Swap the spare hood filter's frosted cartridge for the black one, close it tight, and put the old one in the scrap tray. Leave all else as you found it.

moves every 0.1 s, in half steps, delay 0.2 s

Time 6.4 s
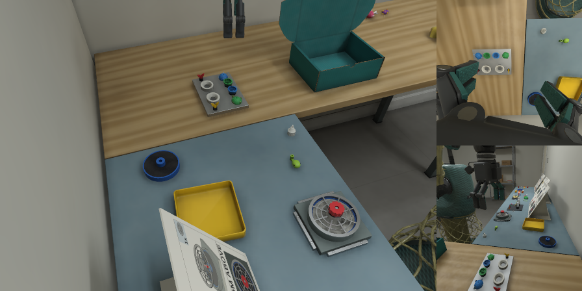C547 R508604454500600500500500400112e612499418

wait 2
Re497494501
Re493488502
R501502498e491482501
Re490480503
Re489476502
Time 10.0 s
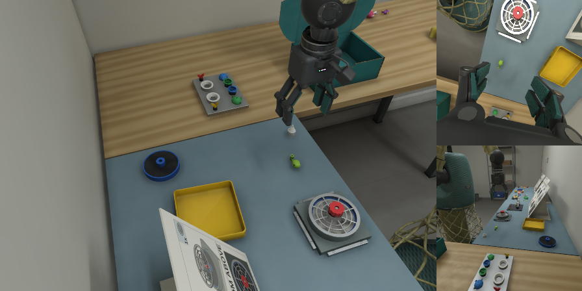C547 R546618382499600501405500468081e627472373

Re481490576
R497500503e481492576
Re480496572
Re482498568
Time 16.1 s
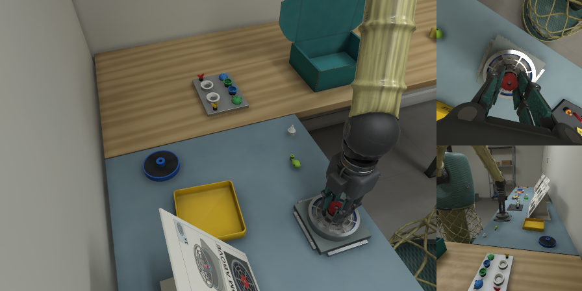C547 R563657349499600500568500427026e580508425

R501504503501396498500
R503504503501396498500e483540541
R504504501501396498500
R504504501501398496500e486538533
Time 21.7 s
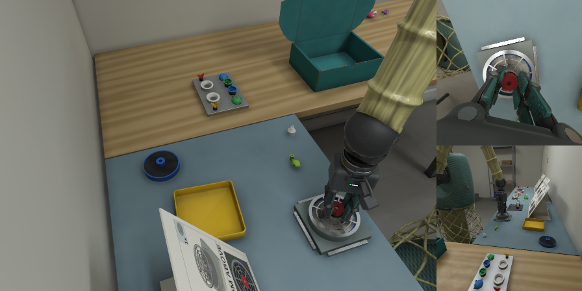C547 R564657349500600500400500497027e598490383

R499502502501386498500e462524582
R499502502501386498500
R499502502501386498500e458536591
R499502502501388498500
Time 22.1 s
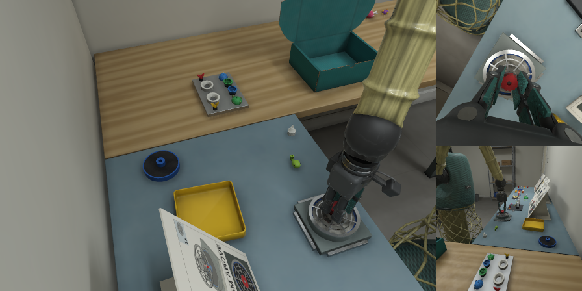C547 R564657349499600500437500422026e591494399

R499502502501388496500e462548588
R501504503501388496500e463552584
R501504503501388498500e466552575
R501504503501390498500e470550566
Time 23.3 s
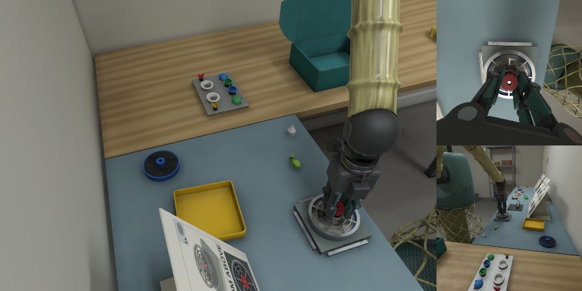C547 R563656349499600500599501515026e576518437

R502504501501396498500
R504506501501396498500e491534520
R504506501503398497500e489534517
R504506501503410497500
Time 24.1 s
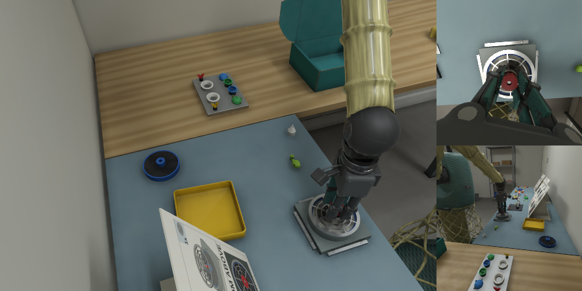C547 R563656349499600499503501600026e573529447

hold
R500500500500500500500
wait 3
R502502501501514498513
R504504501501532498500
R502504501500562500500e502488488
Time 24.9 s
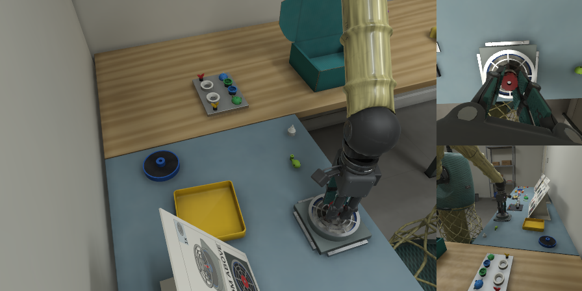C547 R563656349499600499502501600026e573529447

R500502500502588501500
R500500500500598500500e506476479
R501498498499602502500e507476481
R502498501500602500500
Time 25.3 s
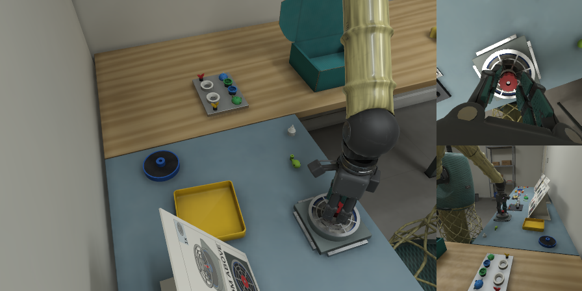C547 R563657350500600500553500585040e574525443

R500498500500602500500e510470472
R499498497499602502500e510470472
R500500500500604500500
R500500500500606500500e512464460
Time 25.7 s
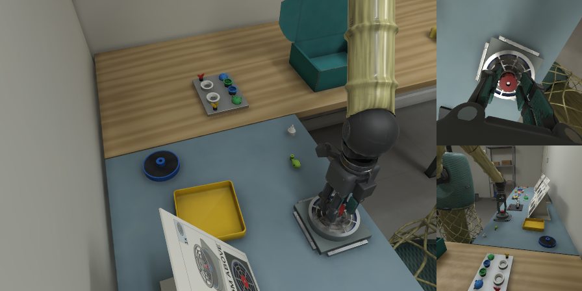C547 R564657350500600500595500531040e575520439

R501498498502606501500
R501498498502606501500e518460451
R500498500499608502500
R500500500499612502500e522458444
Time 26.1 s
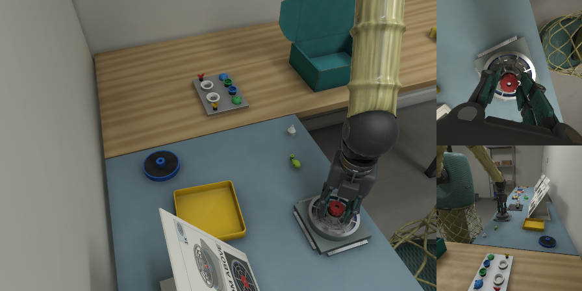C547 R564657349500600500583500444040e579510427

R500498500500612500500
R499498497500612500500
R501498498499612502500e532458422
R501498498499610502500
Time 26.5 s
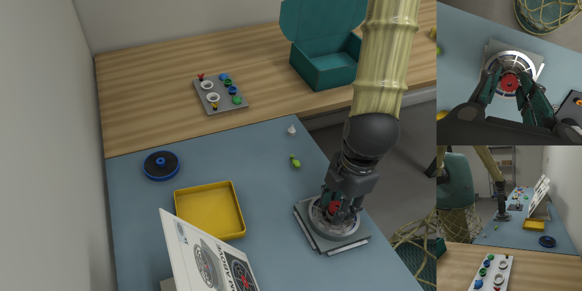C547 R564657350500600500512500401040e585500413

R500500500500610500500
R500500500500612500500e532472424
R500498500500612500500
R500498500499610502500
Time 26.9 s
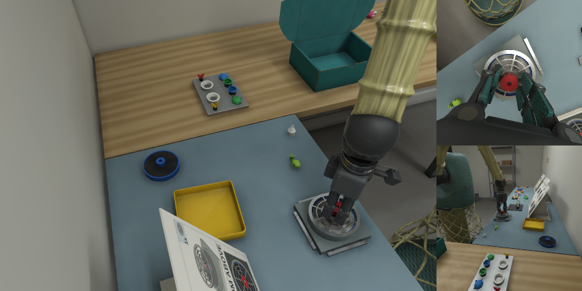C547 R564657349500600500432500426040e592493395

R500500500499610502500e531486432
R501498498500610500500
R500498500500610500500
R500500500499592502476
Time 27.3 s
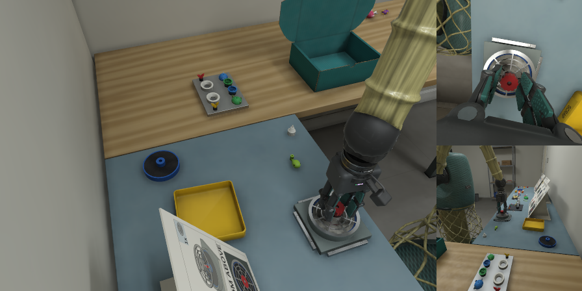C547 R564657349500600500400500492040e598490384

R501500498500538500500e507500488
R500500500500478500500
R499500502500428500500
R499500502500398500500
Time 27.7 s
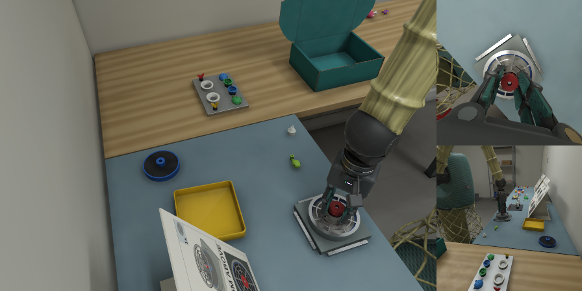C547 R564657349500600501413500549029e602489375

R499500502501388498500e466510571
R499500502501386498500
R499500502501386498500e464518576
R499500502501386498500
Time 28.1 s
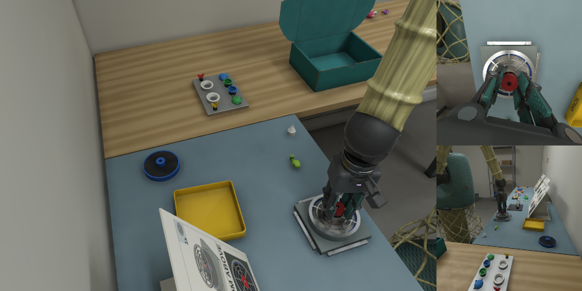C547 R564657349499600500403500476028e596490388

R499502502501388498500e460530586
R499502502503388499500
R499502502503388499500e461542590
R499502502503388499500
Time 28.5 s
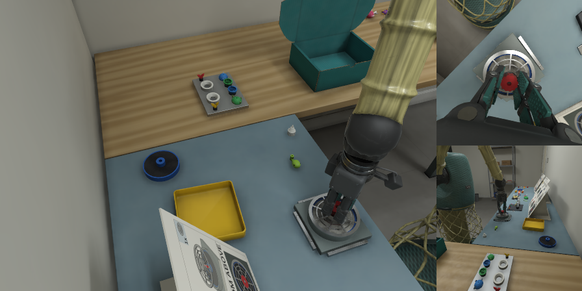C547 R564657349499600500455499410028e589496405

R499502502503388497500
R499502502503390497500e468552571
R499502502503392499500
R499502502503392499500e476546553
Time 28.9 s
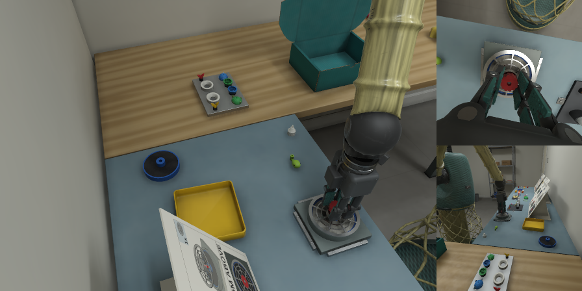C547 R564656349500600500539500408028e582506423

R500504500503392499500
R500504500501394498500e481542542
R502504501501396498500e483540541
R502504501503398499500e485538531
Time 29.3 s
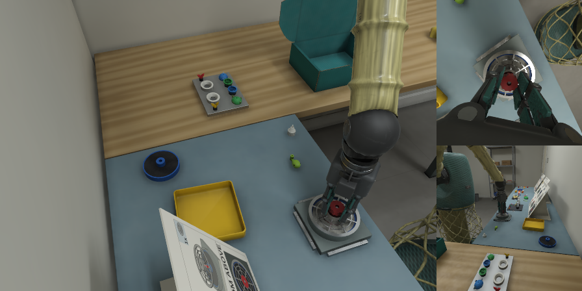C547 R564656349500600500590500457028e578513432

R502504501501398498500
R502504501501398498500e488534528
R502504501501398498500
R502504501501398498500e490532526
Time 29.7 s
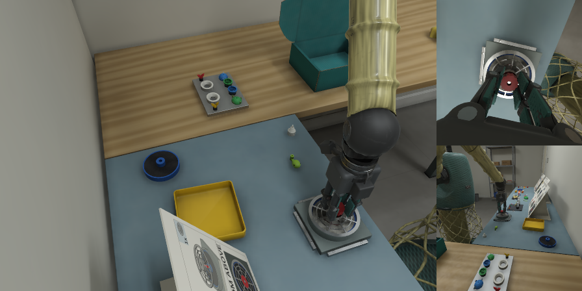C547 R563656349499600500590501543028e575522441

R504504501501398498500
R504504501501398498500e491530518
R504504501503410499500
R504504501503450499500e495516509
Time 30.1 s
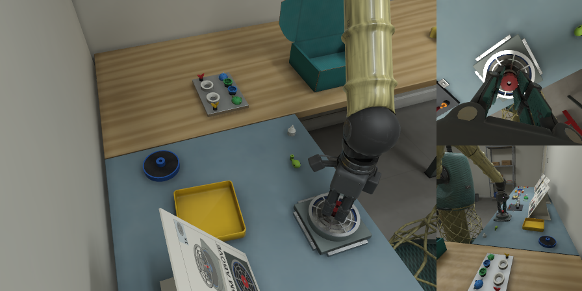C547 R563656349499600499534501594028e573528446

hold
R504504501503498499500
hold
hold
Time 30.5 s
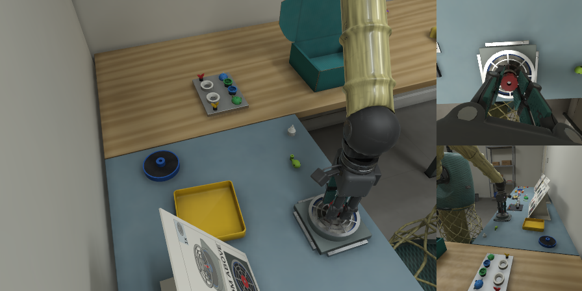C547 R563656349499600499502501600028e573530448

R500500500500500500500
hold
hold
hold
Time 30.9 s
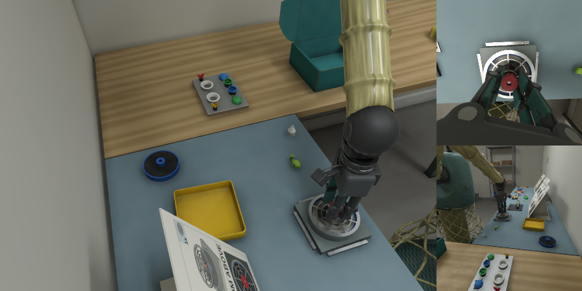C547 R563656349499600499501501600028e573531448

R500500500500500500500
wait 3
R502502501503514499511
R504504501503534499500
R504504501500562500500e502488488
R502500501500588500500e505484487
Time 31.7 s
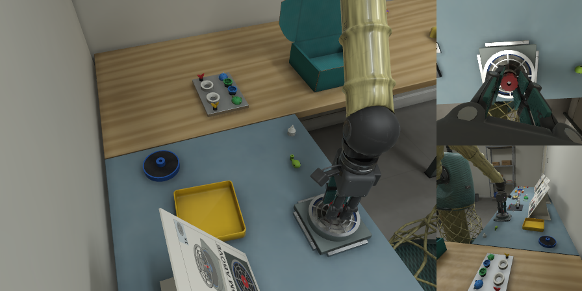C547 R563656349500600500509500600035e573529447

R500500500500600500500e505478481
R499500497500602500500e506474477
R501498498502600501500e507472475
R502498501502602501500
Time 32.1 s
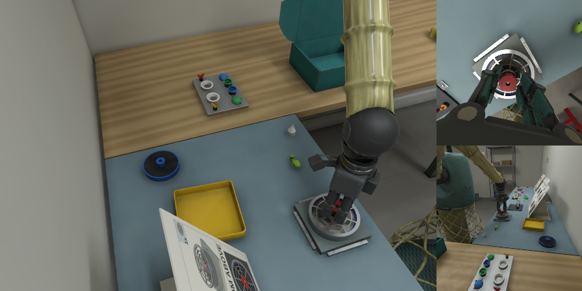C547 R564657350500600500569500572040e574525443

R500498500499602502500e510468472
R501500498499602502500
R500498500500602500500e512468466
R500498500500604500500e512468466
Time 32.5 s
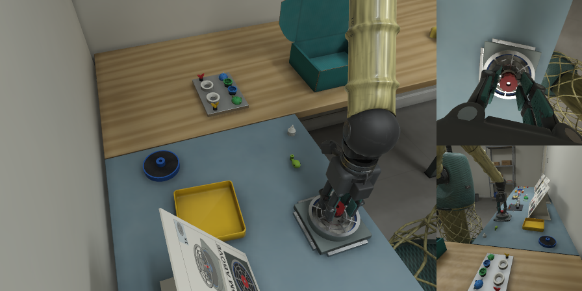C547 R564657349500600500600500502040e576517436

R498498499499606502500
R500500500500606500500e518460451
R501498498500606500500e520462450
R501498498499608502500e523458442
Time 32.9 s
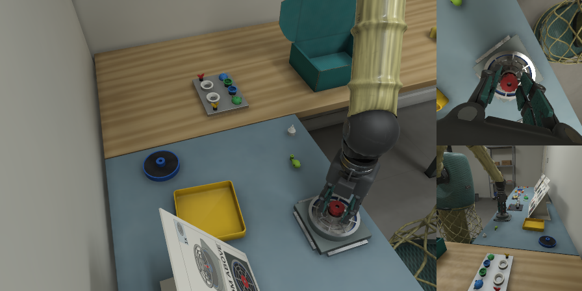C547 R563657350500600500571500429040e580509427

R500498500499610502500
R500498500500610500500
R501500498500612500500e532462424
R500500500500612500500
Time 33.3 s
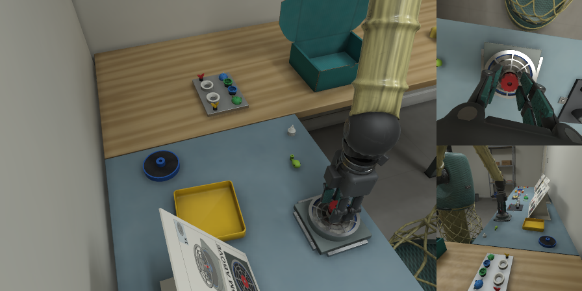C547 R564657350500600500495500400040e586499412

R500498500500610500500e532468422
R499496497500610500500
R501500498499612502500e533478427
R500500500499612502500
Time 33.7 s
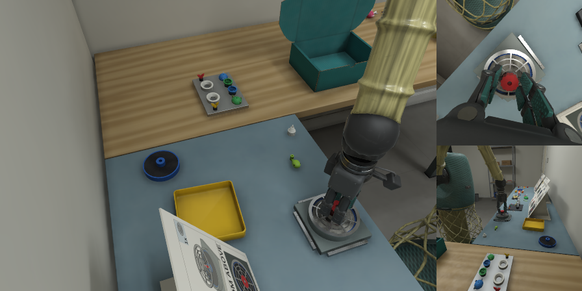C547 R564657349500600500421500439040e593492395

R500498500500610500500
R501498498500610500500
R500500500500602500476e524494445
R500500500500550500500
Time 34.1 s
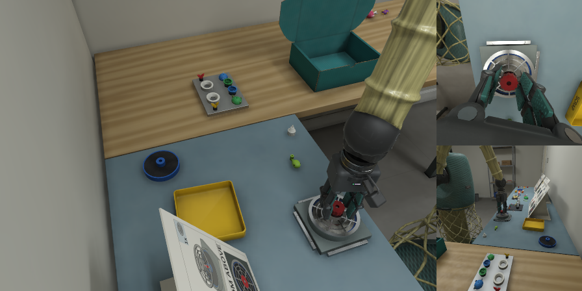C547 R564657349500600500400500510040e598489383

R500500500500490500500e505498493
R500500500500436500500
R500500500500402500500
R500500500500388500500
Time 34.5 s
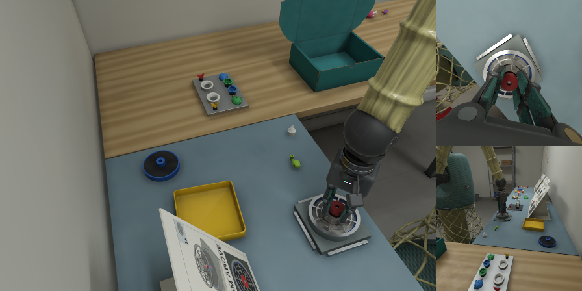C547 R564657349500600500412500547027e602488376

R500500500500386500500e469512568
R500500500501388498500
R499500502501388498500e463522580
R499502502501388498500
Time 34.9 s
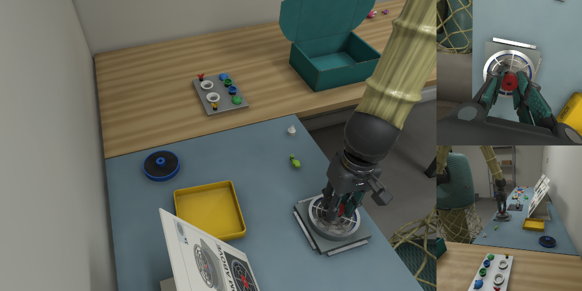C547 R564656349500600500409500459026e595491391

R500502500501388498500e459534589
R500502500501388498500
R499502502501388498500e462546588
R499502502501388498500
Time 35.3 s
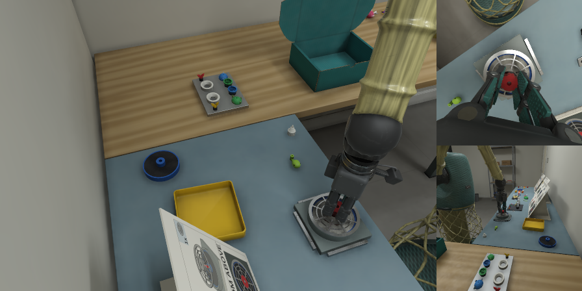C547 R564656349499600500472500404026e587497408

R499502502501390496500e468552578
R500502500503392499500e471552568
R502504501501392498500
R502504501501394498500
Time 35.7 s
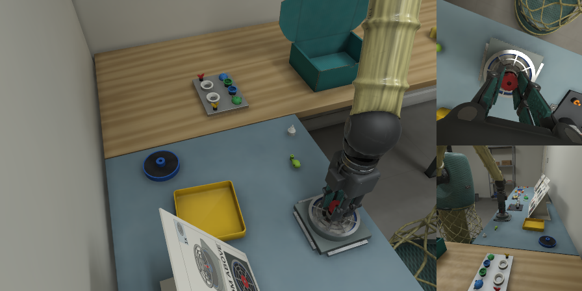C547 R564656349500600500554500416026e581507425

R502504501501394498500e480542544
R502504501501396498500e482546544
R501504503501398498500
R502504501501398498500e486538533
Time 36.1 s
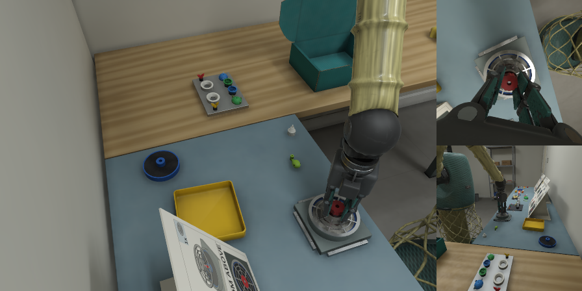C547 R563656349499600500596501472026e578514433

R502504501503398499500
R502504501501398498500e489536526
R502504501501398498500
R501504503503398499500e490532522
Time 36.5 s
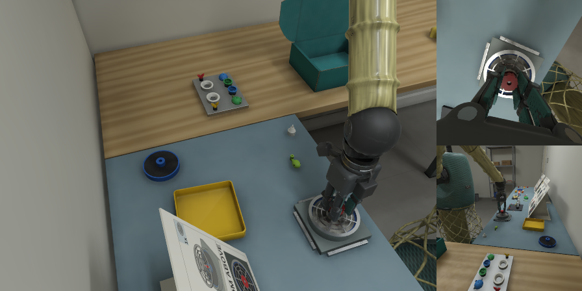C547 R563656349499600500587501549026e575521441

R504504501503400499500
R502504501503406497500e491526514
R504504501503442497500
R504504501503480499500
